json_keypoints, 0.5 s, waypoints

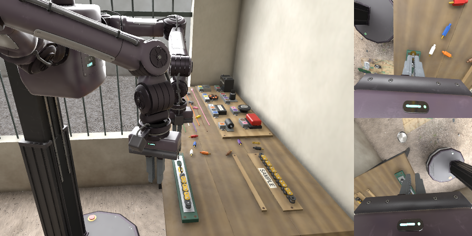R 424 -340 192, 0 0 -100, -100 9 0, 10. L 421 41 83, -1 0 -100, 96 30 0, 4. Base. Camera 538 -833 596, -12 89 -44, 99 14 2
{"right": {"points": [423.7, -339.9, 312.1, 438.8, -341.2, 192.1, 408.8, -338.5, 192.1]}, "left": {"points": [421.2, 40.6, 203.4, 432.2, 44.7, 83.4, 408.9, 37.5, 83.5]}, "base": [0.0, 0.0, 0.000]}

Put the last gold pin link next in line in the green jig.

{"right": {"points": [423.4, -339.9, 312.2, 438.6, -341.2, 192.2, 408.6, -338.5, 192.2]}, "left": {"points": [443.2, -32.8, 191.1, 452.8, -30.1, 71.1, 433.5, -35.2, 71.1]}}
